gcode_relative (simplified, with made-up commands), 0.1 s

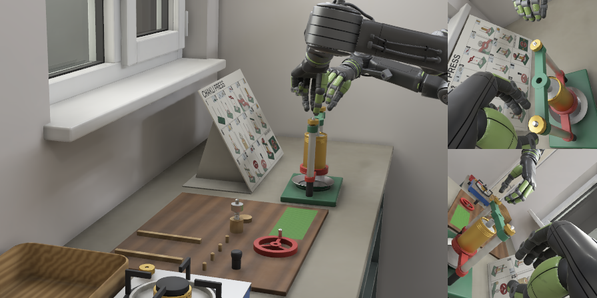R 553 -133 208, 11 59 -80, -15 80 58, 30, tips 15 25 124, 21 69 125, 4 70 125, -12 70 122, -28 72 109. L 456 130 245, 1 1 -100, -73 68 0, 33, tips 15 -23 124, 24 -70 125, 6 -71 125, -10 -40 66, -22 -39 60. Base. Camera -393 1657 588, 57 -78 -25, -80 -60 2

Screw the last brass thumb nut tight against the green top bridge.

T1 G91 G1 X0.2 Y0.4 Z-0.1 A0.0 B0.0 C0.0 S30.4
T2 G91 G1 X0.4 Y0.2 Z-0.5 A-0.2 B-0.2 C0.0 S32.4
